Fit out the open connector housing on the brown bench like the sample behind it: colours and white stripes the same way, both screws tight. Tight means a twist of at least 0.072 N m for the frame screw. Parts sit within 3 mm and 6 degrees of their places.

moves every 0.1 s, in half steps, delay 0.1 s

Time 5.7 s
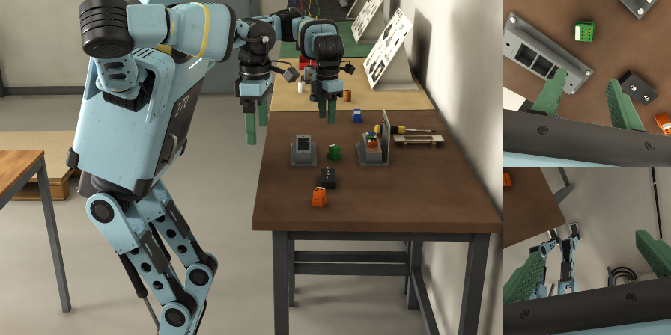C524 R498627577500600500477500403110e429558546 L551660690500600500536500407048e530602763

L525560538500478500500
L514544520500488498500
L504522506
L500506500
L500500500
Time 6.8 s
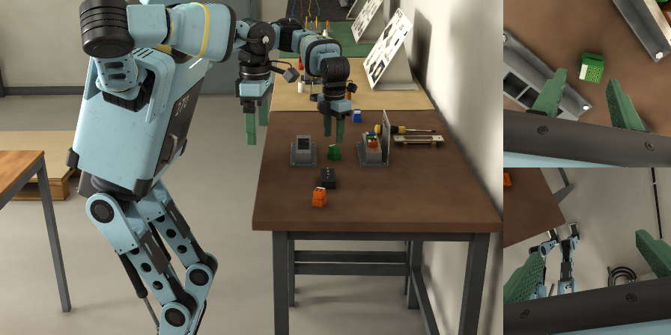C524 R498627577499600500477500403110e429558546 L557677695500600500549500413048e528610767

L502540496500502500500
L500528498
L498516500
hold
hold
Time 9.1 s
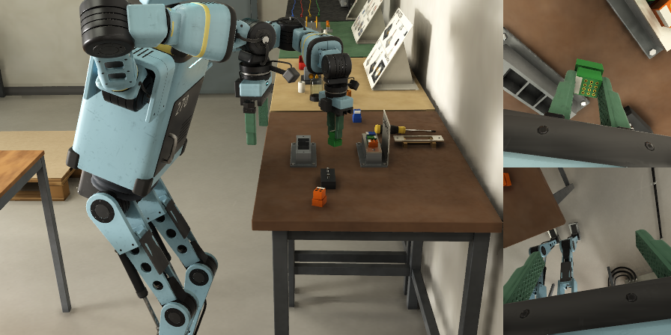C524 R498627577499600500477500403110e429558546 L557673694500600500548500412027e529609766

hold
hold
L492496504500524500500
L480492508500552500500e496490514
L472488512500574500500e494488518
L466488511500586502500e492490520
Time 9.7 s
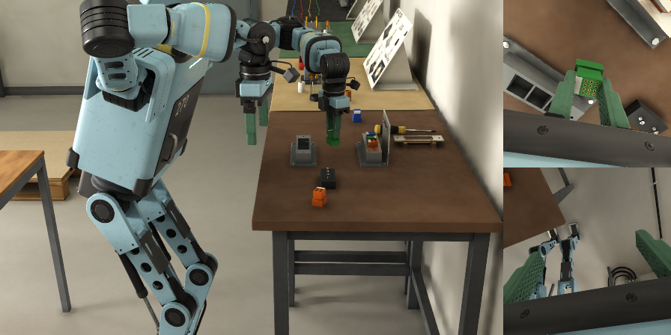C524 R498627577499600500477500403110e429558546 L555672695500600500531500405027e528608767

L464486513500592502500e490492522
L464488513500594502500e490492522
L466488513500594502500e490492524
L464488513500594500500e490492522
L464486513500594500500
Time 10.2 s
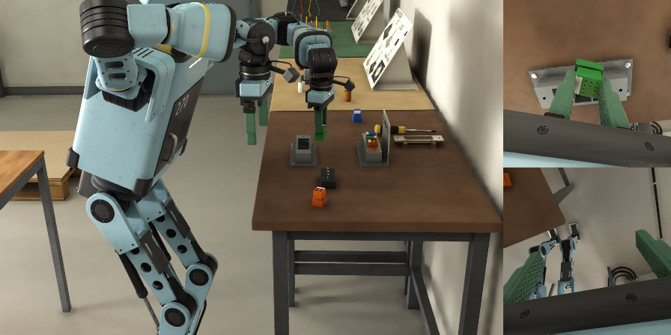C524 R498627577499600500477500403110e429558546 L546669698500600500449500414027e526606773

L464486513500592502500
L466488513500592502500
L468490511500590500500e492492514
L472496510500574500500
L478504508500554500500
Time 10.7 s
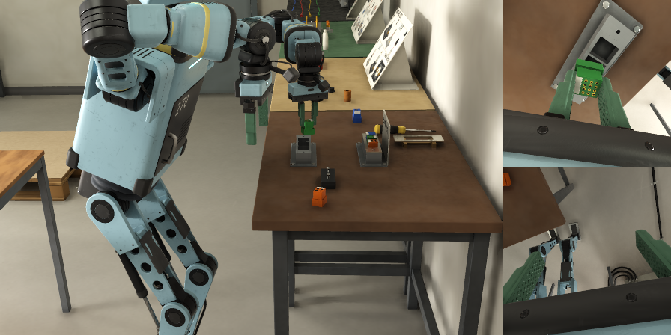C524 R498627577499600500477500403110e429558546 L537666702500600500401500483027e523605778

L490506504500528500500
L498504502
hold
L500500500500500500500
hold
L500502500
L500518500500502500500
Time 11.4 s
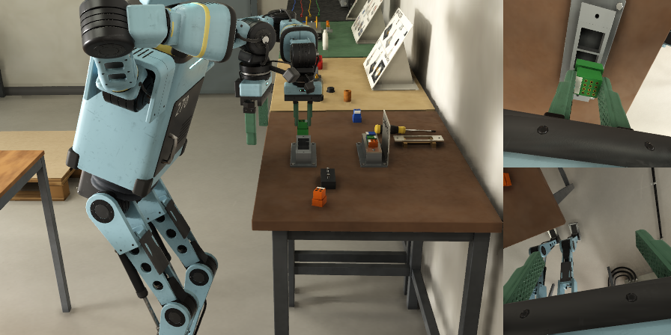C524 R498627577500600500477500403110e429558546 L534667703500600500400500509027e522605779

L502534500
L502538500
L502532500
L500524500
L500518500
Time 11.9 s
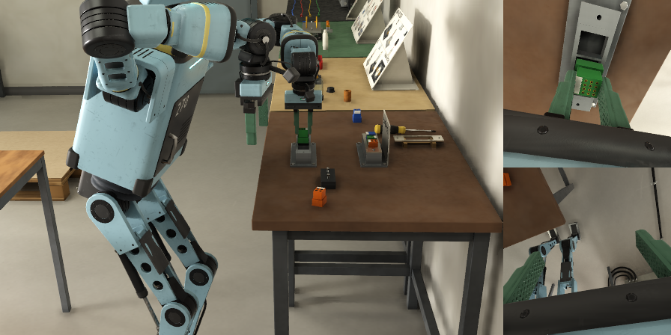C524 R498627577499600500477500403110e429558546 L534674703500600500400500510027e522609779

L500520500
L498526500
L498522500
L498514500
L500506500
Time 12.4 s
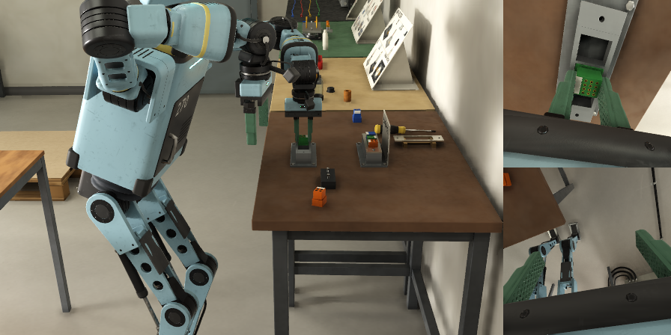C524 R498627577499600500477500403110e429558546 L534680703501600500400501509027e522612779

hold
hold
hold
L498504500500502502515
Le502494498
hold
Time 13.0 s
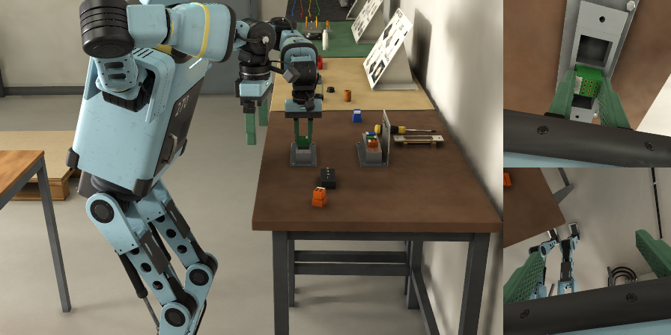C524 R498627577499600500477500403110e429558546 L534680703500600500400500510029e522612779

hold
L500488500
L502470500
L502458492500504500506
L500454478500514500500
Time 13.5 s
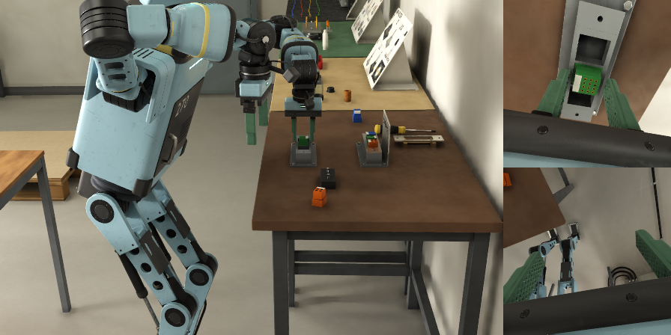C524 R498627577500600500477500403110e429558546 L534678703500600500401500510042e522610779

L503460454500530500500
L503476424500550500500
L504490402500564500500e540492407
L506498396500568500500e536494399
L506498396500568500500e528498396
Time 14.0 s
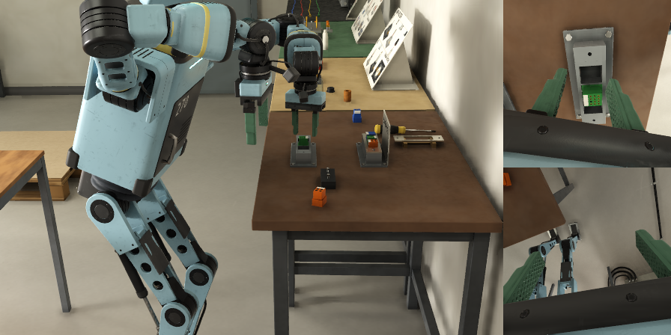C524 R498627577499600500477500403110e429558546 L535670688500600500410500544048e529606765

L504500396500568500500e522502398
L504500394498570498500e514502396
L504500396498570498500e508504398
L506498396498570500500e500502398
L504500396500570500500
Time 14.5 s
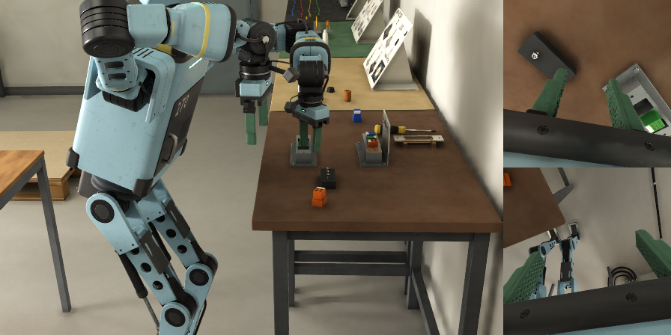C524 R498627577500600500477500403110e429558546 L536669659500600500455500589048e534606736

L506498394498570498500
L504500396498568500500
L504502398500568500500
L506504402500564498500
L505510420498552498500
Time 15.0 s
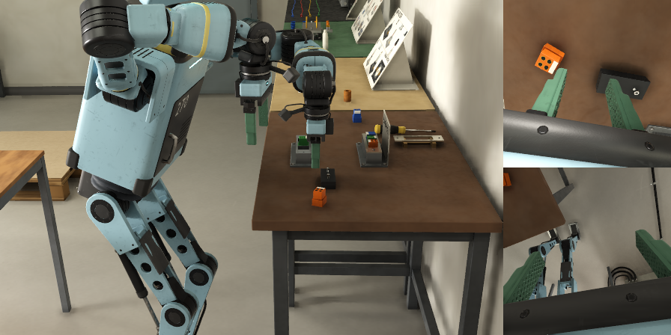C524 R498627577499600500477500403110e429558546 L536669631499600501518499598048e529609708

L503520450498534500500e475508450
L502522478498518500500
L504510494
hold
hold
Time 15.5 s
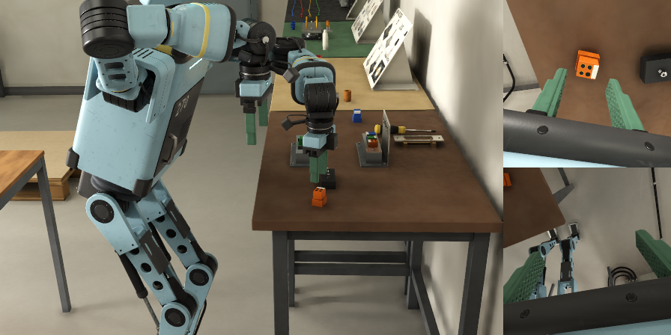C524 R498627577499600500477500403110e429558546 L537673619499600500545500589048e523611695

L500502500
hold
hold
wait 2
L500518502
L500536502
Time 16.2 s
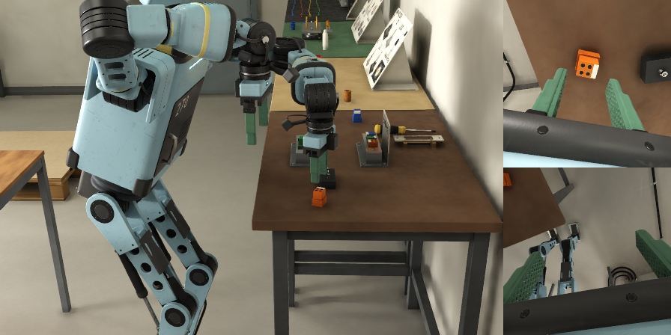C524 R498627577500600500477500403110e429558546 L537673619500600500545500589048e523611695

L500546502
L500544500
L500536500
L500526500
L502514500
